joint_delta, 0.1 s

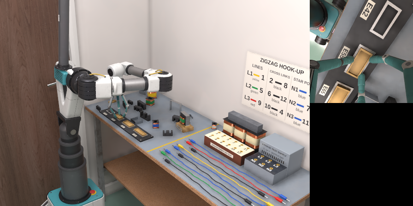R joints 94 20 -94 120 -96 89 -82, 343 29 825, 4 -3 -100, 100 3 4, 37, tips 0 -24 201, 21 13 200, -22 13 200. Torso joints 269. Base. Camera -622 -1761 1837, 51 75 -42, 82 -57 0

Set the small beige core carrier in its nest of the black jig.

R487519507481523488460485t500505499i498496499m502496499 B500500500
